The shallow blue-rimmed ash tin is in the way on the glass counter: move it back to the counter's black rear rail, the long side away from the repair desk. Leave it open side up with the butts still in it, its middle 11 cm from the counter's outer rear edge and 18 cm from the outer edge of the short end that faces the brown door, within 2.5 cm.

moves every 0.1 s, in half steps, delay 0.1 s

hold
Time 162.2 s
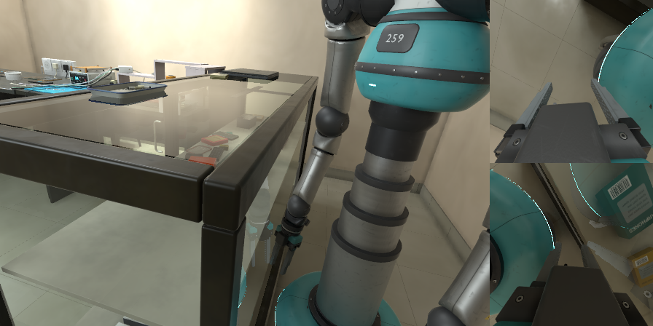C522 R541664425484599494438495579040e564539435 L592664325488599488471508595079e613539342

R500500500500500500540
hold
hold
hold
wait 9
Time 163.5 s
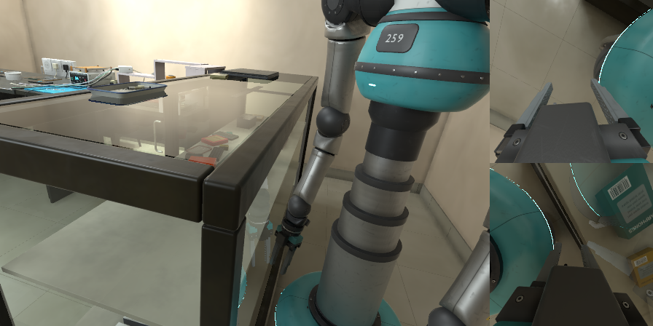C522 R541664425484598494438494578039e565539435 L592664325488599488471508595078e613539342

hold
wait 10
R500500500500502498475
hold
hold
hold
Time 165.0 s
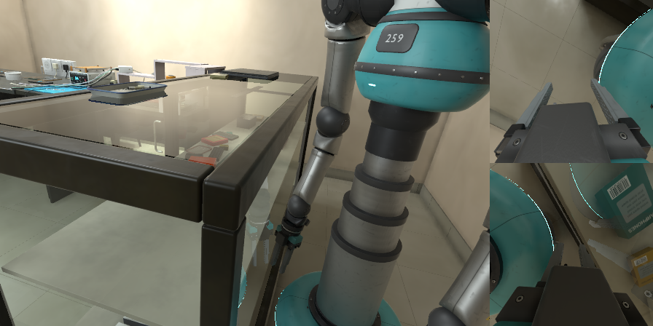C522 R541664425484599494439495579021e565539435 L592664325488599488471508595078e613539342

hold
hold
R504498501
R513490503
R520472508
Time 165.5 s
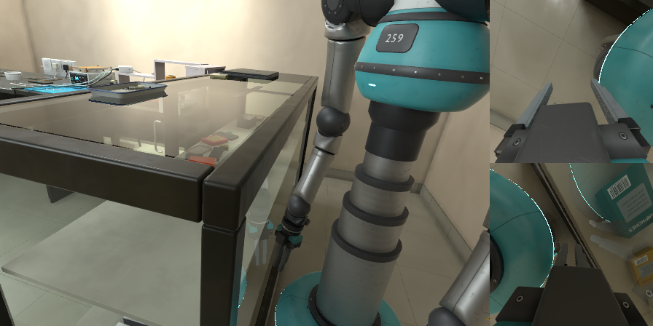C522 R542663425484599494439495579014e567538437 L592664325488599488471508595078e613539342

R523452509
R529434510
R537422512
R542424515500500502500
R538440514
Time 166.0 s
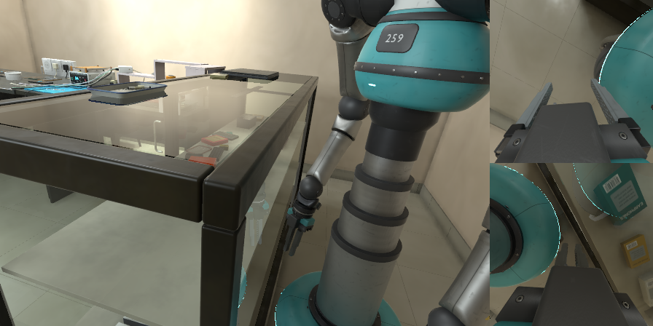C522 R551645428485599494439495579014e587527451 L592664325488599488471508595078e613539342

R529462510
R513484505
hold
R500500500
hold
L499498504
R500496500 L499494504e502494500
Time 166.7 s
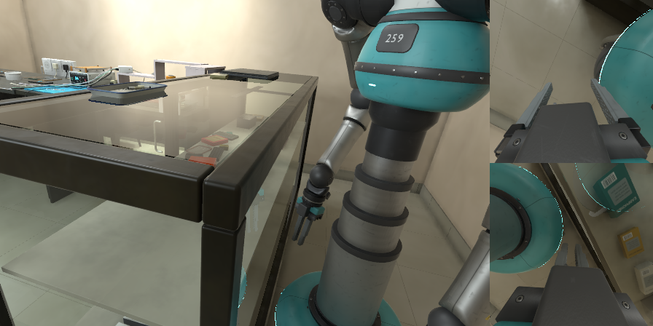C522 R555640429484599494439495579014e593523454 L592664325488599488471508595078e613539342

R500486500e498486500 L499486504e500486500
R500478500e498478500 L499478504e502478500
R500472500e500472500 L499470504e502470500
R500466500e500464498 L500462502e502462498
R500458500e500458500 L500458500e504458499
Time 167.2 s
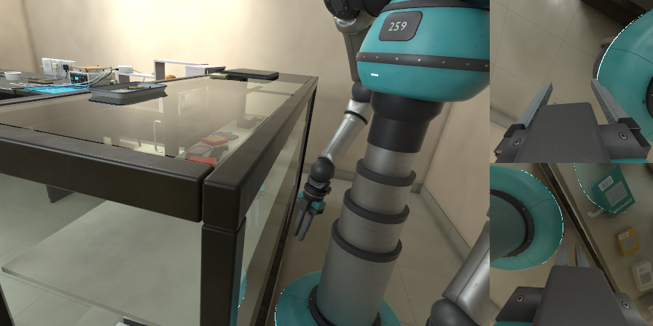C522 R555633429484599494439495579014e593516454 L591657326488599488471508595078e613532342

R500452500e503454503 L500452498e515456503
R500452500e505456505 L500450500e519456504
R500454500e502456502 L502454500e513458501
R500458500e500458500 L500460500e502460500
R500462502e500460500 L500462500e498460500
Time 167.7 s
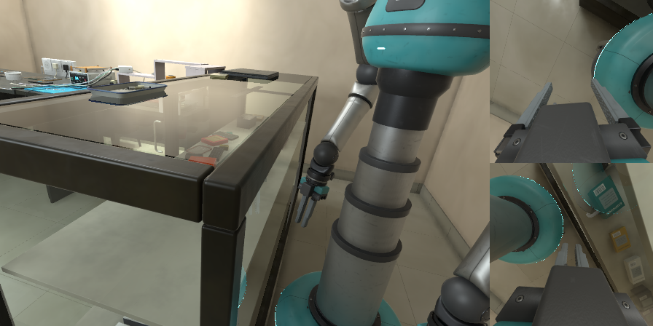C522 R555620429484599494439495579014e593504455 L592644326488599488471508595078e617520343

R500460500e500460500 L500460500e500460502
R500462500e500462498 L500462500e498460500
R500460500e500460500 L500460500e500460500
R500462500e498462500 L498460500e498460498
R500460500e500460500 L500458500e500458500
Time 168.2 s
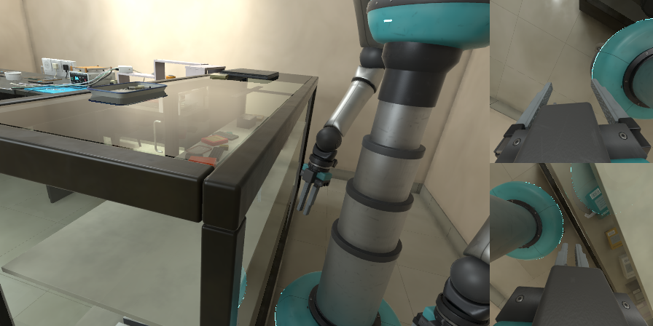C522 R555609429484599494439495579014e593493455 L591633326488599488471508595078e617509343

R500460500e500460498 L500460500e498460498
R500458500e500458500 L500460500e500460500
R500460500e500460500 L500460498e500460500
R500462500e500462500 L500462500e500460500
R500462500e500462500 L500462502e498462500
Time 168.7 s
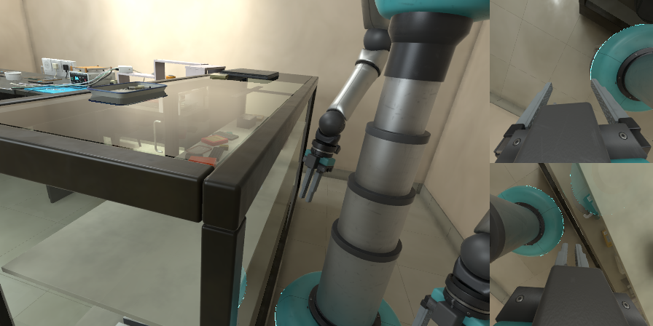C522 R555598429484599494439495579014e593482455 L591622326488599488471508595078e617498343

R500462500e500462498 L500462500e496460499
R500460500e500460500 L500460500e500460500
R500460498e500460500 L500460500e500460500
R500460500e500460500 L502460500e500460500
R500460500e500460500 L500458500e500458500
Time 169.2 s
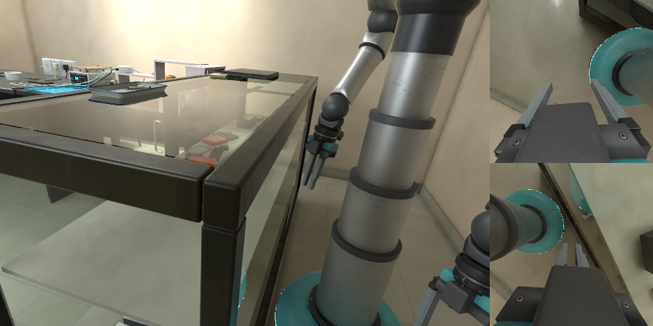C522 R555587429484599494439495579014e593471455 L592610326488599488471508595078e616487343

R500460500e500458500 L500458500e500458500
R500460500e500460500 L500460500e496460499
R500460500e500460500 L500460500e498460498
R500460500e500460500 L498460500e500460500
R500460500e500460500 L500460500e500460500
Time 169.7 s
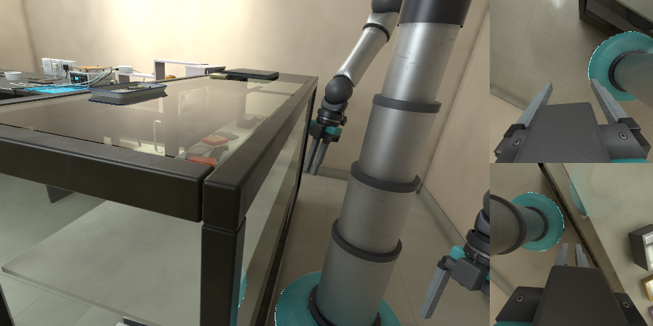C522 R555576429484599494439495579014e593459455 L591599326488599488471508595078e616475343

R500460500e500460500 L500460500e500460500
R500460500e500460500 L500460500e500460500
R500460500e500460500 L500460500e500460500
R500464500e498462498 L500464500e491462498
R500470500e495466495 L500472500e476464495
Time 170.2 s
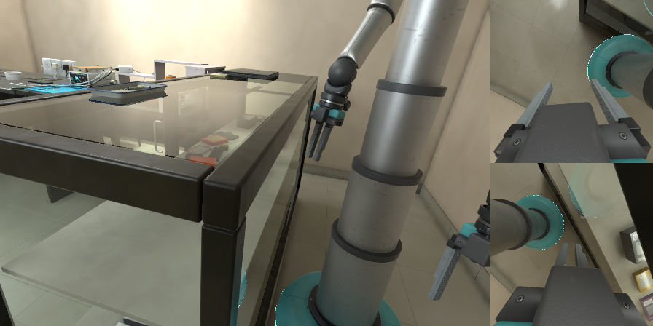C522 R555565429484599494439495579014e593448455 L592588326488599488471508595078e616464343

R500478500e495474495 L500480500e478474494
R500488500e498486498 L500486500e493484497
Re500496500 L500494500
R500498500
hold
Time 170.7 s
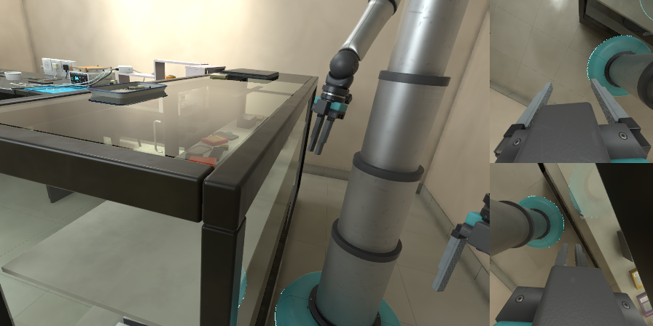C522 R555562429484599494439495579014e592445454 L592585326488599488471508595078e613461342

hold
hold
R507492492494496499503
R515482484487490499500
R520472477482484502500
R521464473478480503500
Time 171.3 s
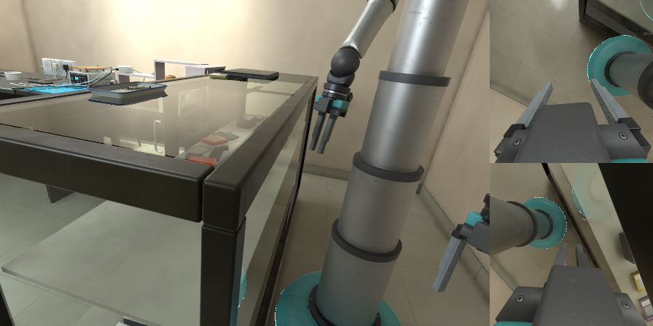C522 R557559427485598487435500576017e592442460 L592585326488599488471508595078e613460342

R518454469474476504500
R512444469472476504500
R508438470472476504500
R503434469470474504500
R498430470470476504500
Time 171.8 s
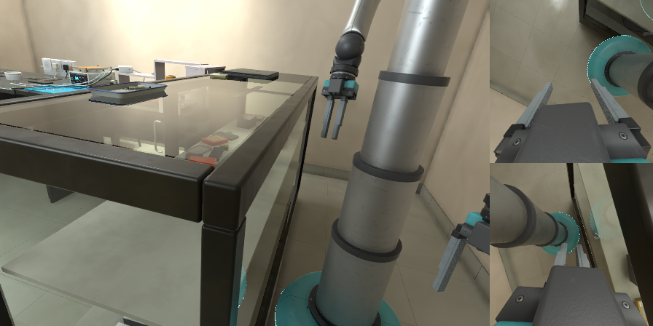C522 R561545419487591461420513558017e582432477 L592585326488599488471508595078e613460342

R492424473470476502500
R484420475470476502500
R476418475468476505500
R460420476468478505500
R440422478471478506500
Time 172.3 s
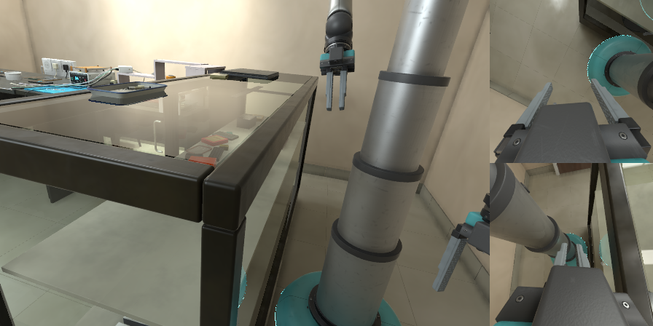C522 R556523412495575435408523533017e558420490 L592585326488599488471508595078e613460342

R421434484476482511500
R405448488480486513500
R398464492487490515500
R390478495492494518500
R389486500494496518500
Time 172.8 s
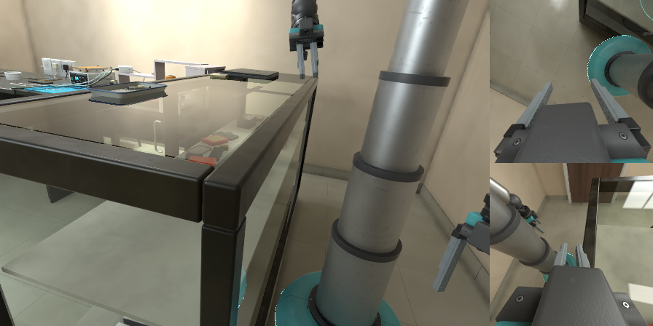C522 R532509409497562422403516516017e534412489 L592585326488599488471508595078e613460342

R388492504498498517500
R385498507502502518500
R385502509504504520500
R388504512504506518500
R386506514506508517500
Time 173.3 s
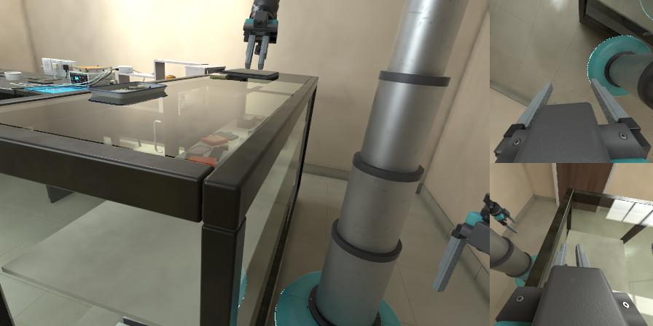C522 R500507411487561422401499516017e526413486 L592585326488599488471508595078e613460342

R387510516510508516500
R387512518512510518500
R388514520512512518500
R391516524514512517500
R396516523516510517500
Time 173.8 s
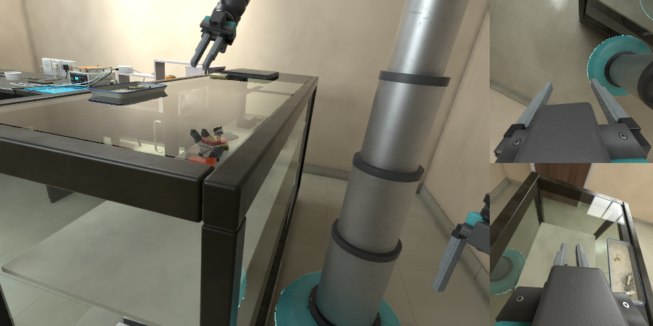C522 R469510416470564429405482523017e520419480 L592585326488599488471508595078e613460342

R408518520516510515500
R426516516515508511500
R441514513512506510500
R457510509510506508500
R473508506508504507500
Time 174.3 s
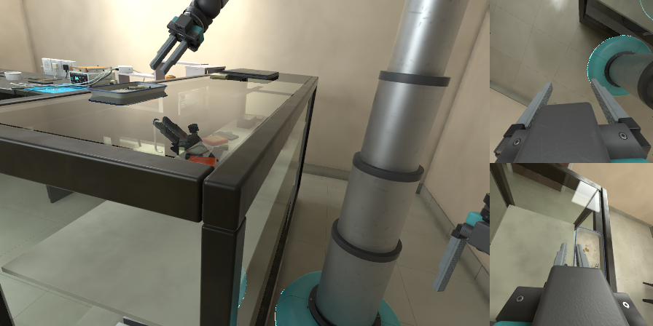C522 R448515420458568440409467527017e514423473 L592585326488599488471508595078e613460342

R484504503
R492502502502502502500
hold
hold
hold
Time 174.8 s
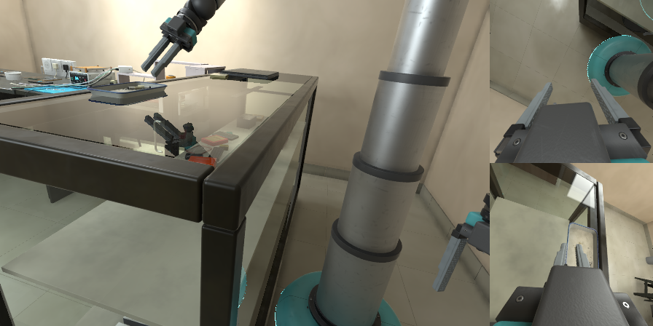C522 R444516421455569443411464527017e514424471 L592585326488599488471508595078e613460342

R500502502
R500506502
R500510500
R500512500
R500512502
R501512504
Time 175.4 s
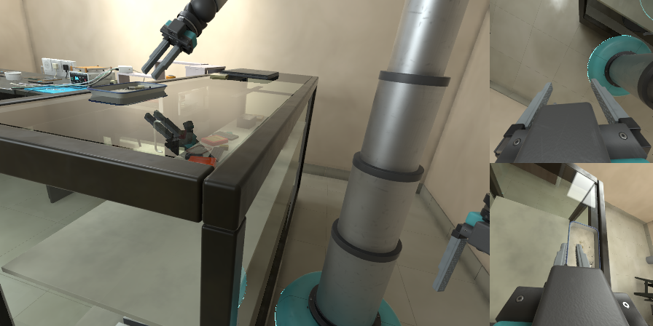C522 R444518421455569443411464527017e514426470 L592585326488599488471508595078e613460342

R500510502
R500510500
R500510500
R498512502
R498512502
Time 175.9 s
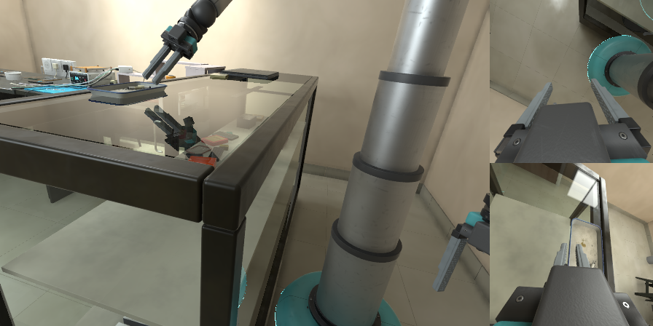C522 R444521422455569443411464527017e514429468 L592585326488599488471508595078e613460342

R498510500500502502500
R498508500
R498510502
R497510503
R496510501
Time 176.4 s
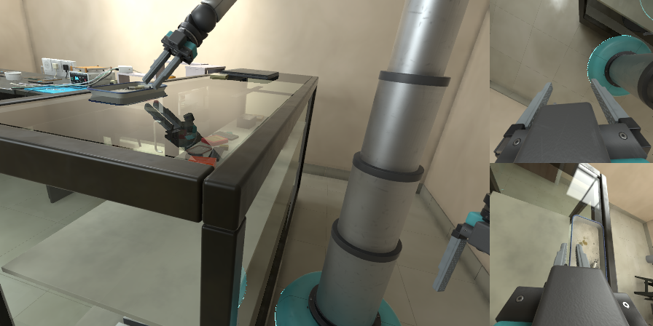C522 R444524422454569444411464528017e515432466 L592585326488599488471508595078e613460342

R496508501
R496508501
R498506500
R498506500
R498506500
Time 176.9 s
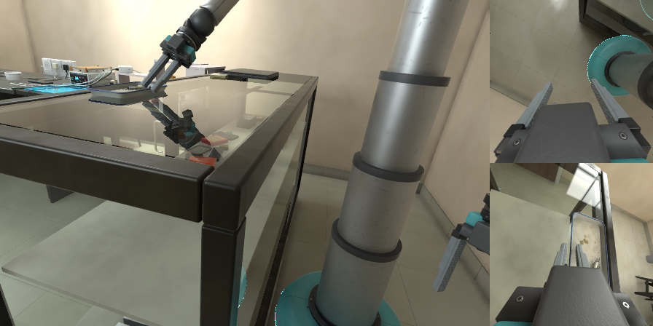C522 R443526422454569444411464528017e514434463 L592585326488599488471508595078e613460342

R498504500
R500500500
hold
hold
hold
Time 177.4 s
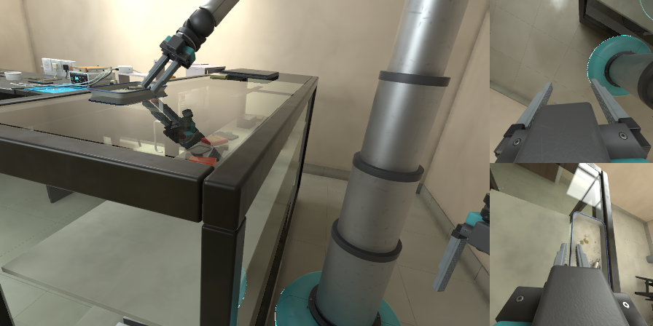C522 R443526422454569444411464528017e514433463 L592585326488599488471508595078e613460342

hold
hold
R500500500500500500483
hold
hold
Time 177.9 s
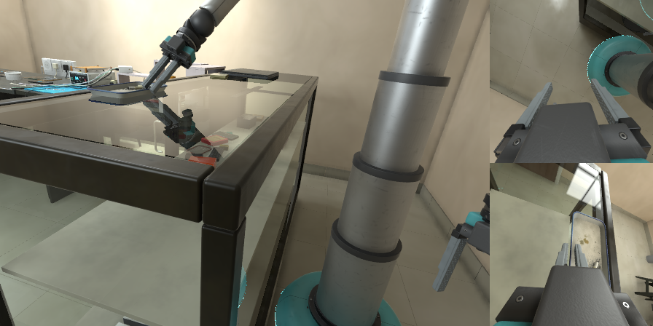C522 R443526422454569444411464528004e514434464 L592585326488599488471508595078e613460342

hold
R500498500503500503500
R502496500505500511500
R502488500505500515500
R502478500505500511500
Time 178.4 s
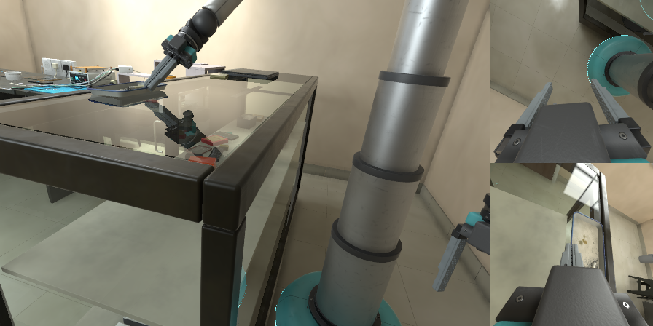C522 R443525422449567446414456527001e517434466 L592585326488599488471508595078e613460342

R498474500502500508500
R500480500
R500488500
hold
hold
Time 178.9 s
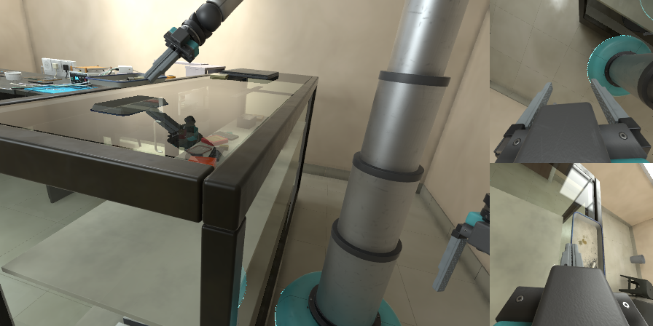C522 R443520423447565446416453526000e519431470 L592585326488599488471508595078e613460342

hold
R510500490
R520498477
R529496463
R540494450
R552494438500500502500
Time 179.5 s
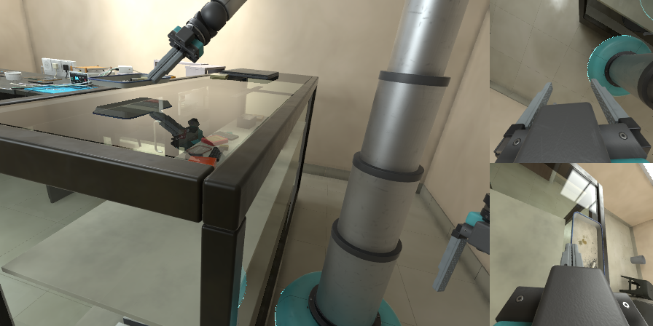C522 R450520415447566446416453526000e522432472 L592585326488599488471508595078e613460342

R560494428
R563496425
R563496423
R563498425
R563498425
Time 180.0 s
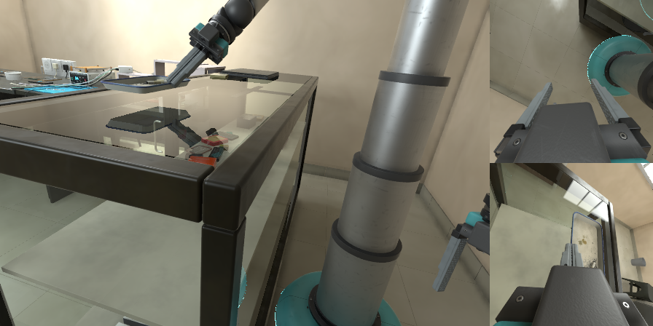C522 R467519394446566447416453526001e530438470 L592585326488599488471508595078e613460342

R565498422
R565500422
R563502425e525538464
R563504425
R561506425500500500500
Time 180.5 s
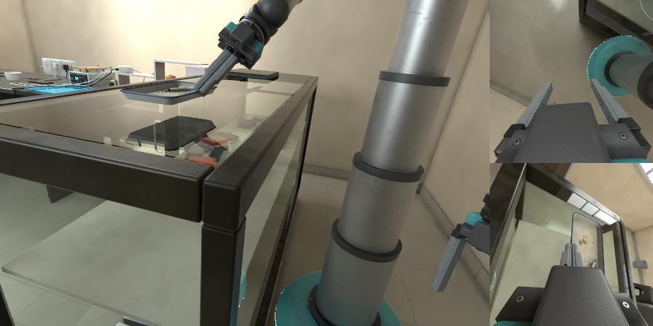C522 R485519373447565447416452526001e538449461 L591585326488599488471508595078e614461342

R562508427
R555510435
R545514445
R534516460
R525512472
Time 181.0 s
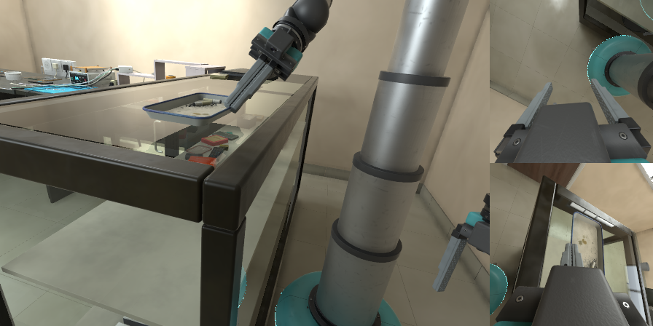C522 R499522356447566447416452526001e547457449 L592585326488599488471508595078e614461342

R515510484
R508506492
hold
R500500498
hold
hold
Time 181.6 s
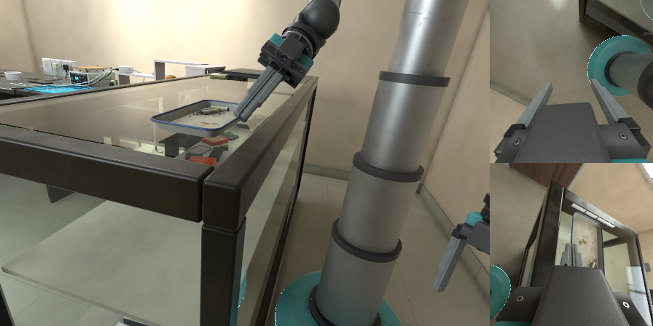C522 R501524354447566446416453525001e549458446 L592585326488599488471508595078e614461342

hold
R500504500
R500508502
R500508502
R500506500
R500504500
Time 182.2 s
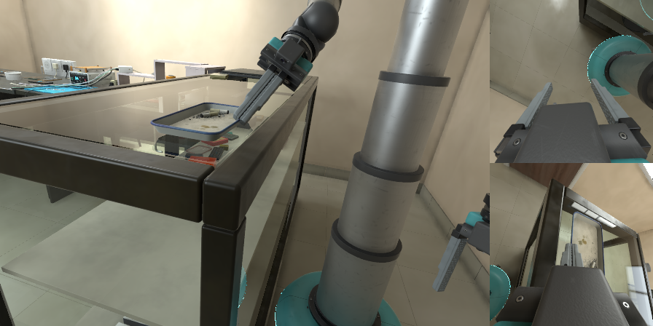C522 R501525354447566446416453525001e550459445 L592585326488599488471508595078e614461342

R500504500
R500506500
R500506500
R500504500
R500500500
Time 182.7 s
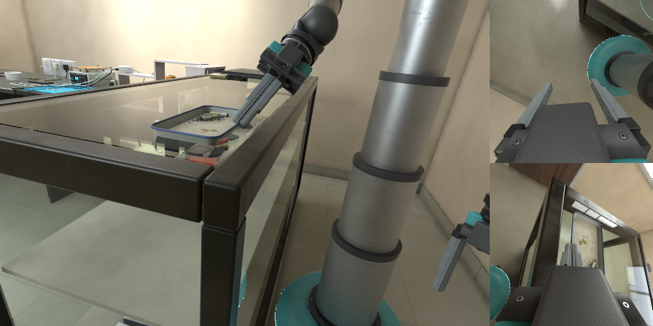C522 R501526354447565446416452525001e550459445 L592585326488599488471508595078e614461342

hold
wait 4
R500500500500500500510
R500500500500500500509
hold
hold
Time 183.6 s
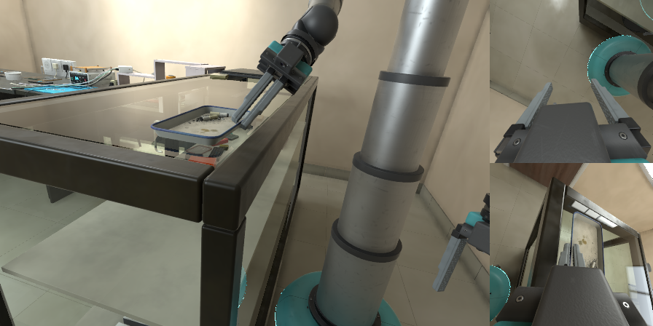C522 R501526354447565446416453526009e550459445 L592585326488599488471508595078e614461342

hold
R502496500
R506488499500500500507
R512476499
R516466499500500500540
R519454504500502500540
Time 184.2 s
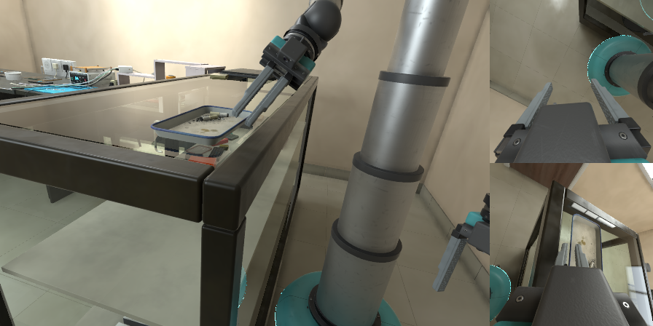C522 R503522353447565446416452526020e551458447 L592585326488599488471508595078e614461342

R523438509500500500535
R523430513500500500500
R520430518
R518436517
R516446515
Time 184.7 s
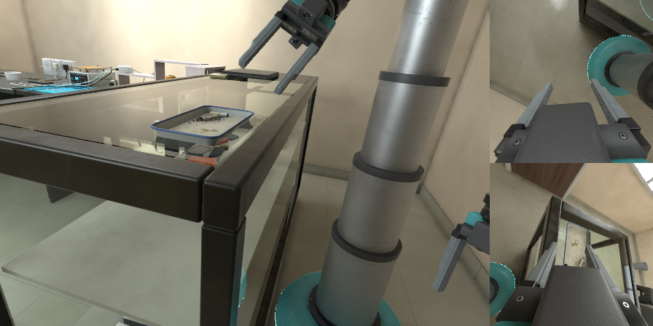C522 R509505357447566447416453526060e552455455 L592585326488599488471508595078e614461342

R511460512
R508472508
R503484503
hold
hold
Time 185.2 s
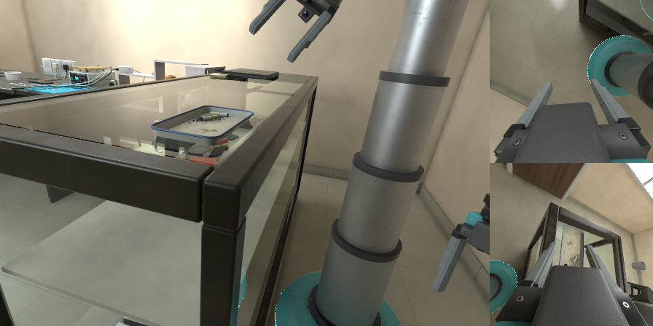C522 R511496359447566447416453526060e553453458 L592585326488599488471508595078e614461342

hold
hold
hold
hold
hold
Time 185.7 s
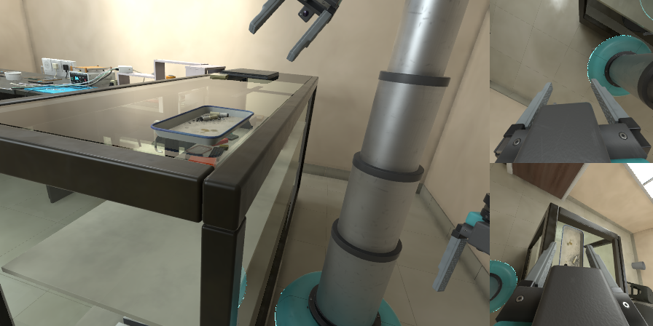C522 R511497359447566447416452526060e553453458 L592585326488599488471508595078e614461342

hold
hold
